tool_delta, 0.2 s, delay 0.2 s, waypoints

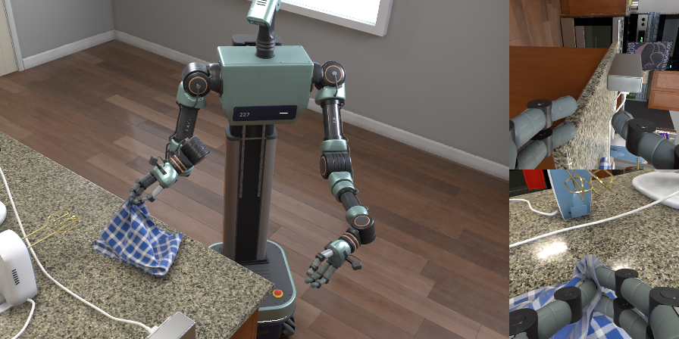R -308 997 1271, -73 50 -47, -54 0 84, 0, tips 0 -7 146, 12 7 147, -12 5 146. L 225 1095 1069, -71 24 -66, -20 -97 -14, 28, tips 0 23 145, 12 -22 146, -12 -22 146. Camera 2061, 3 56 83, 100 -6 0

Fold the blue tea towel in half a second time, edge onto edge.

R499496499502500499500t500511495i500489495m500492496 L500500500t500500500i500499500m500499500
